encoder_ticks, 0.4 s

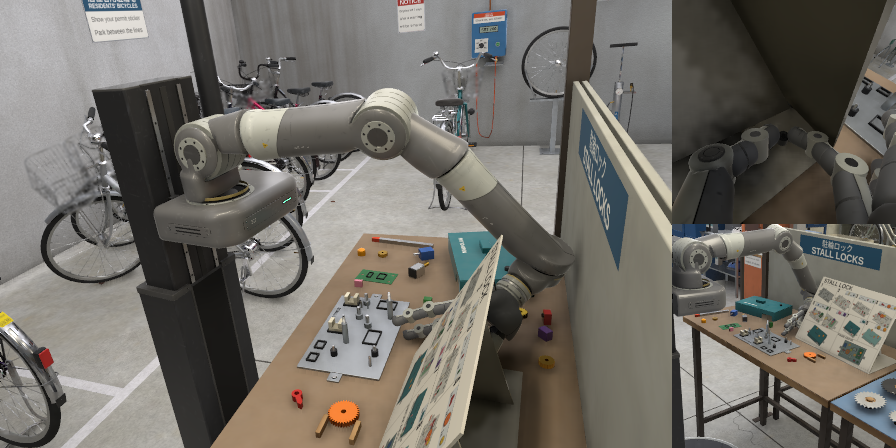R joints -4 78 14 64 -91 120 -158, 570 -71 23, -51 -73 -46, -85 53 10, 8, tips 0 -17 176, 30 112 167, 0 14 178, -30 116 164. Torso joints 851. Base. Camera 785 -759 599, -47 80 -38, 88 47 -10
2007,2939,2205,2775,1014,3418,254,8,0,-17,176,30,112,167,0,14,178,-30,116,164,851,0,0,2048

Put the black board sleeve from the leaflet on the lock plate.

1998,2941,2203,2770,1015,3424,255,0,0,-14,175,30,111,167,0,9,176,-30,111,168,851,0,0,2048
